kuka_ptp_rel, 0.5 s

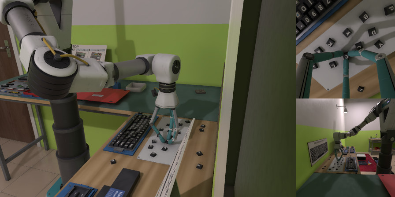R joints 47 33 -76 102 53 -87 47, 506 -101 14, 0 0 -100, 95 31 0, 14, tips 0 -13 199, 12 7 198, -11 8 199. Torso joints 487. Base. Camera 628 -825 474, -24 90 -37, 97 25 -3

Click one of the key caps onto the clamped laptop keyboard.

PTP_REL {A1 -1.04, A2 -3.52, A3 -3.64, A4 10.70, A5 -2.26, A6 -5.99, A7 2.55}
GRIP(0.0)
SET_middle({middle_x 0.0, middle_y -1.1, middle_z -0.3})
